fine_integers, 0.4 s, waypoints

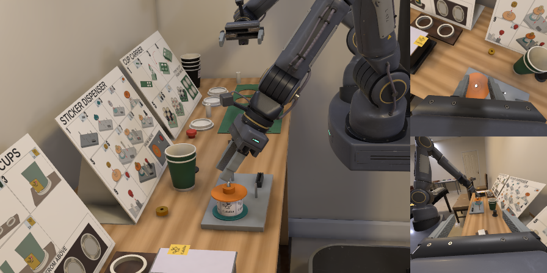R 450 -115 1074, -2 99 -15, 100 2 -3, 110. L 422 479 922, 55 19 -81, 32 -95 0, 43. Base. Camera 237 1505 1444, 19 -90 -39, -98 -18 -7
44973,-11505,107423,-13191,-13085,-10950,11000,42172,47932,92193,-28613,-4748,-9147,4278,0,0,0

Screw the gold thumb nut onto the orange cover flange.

44945,-11517,107438,-13182,-13093,-10959,11000,47131,47820,96571,-30097,-2966,-5571,4278,1,-1,0
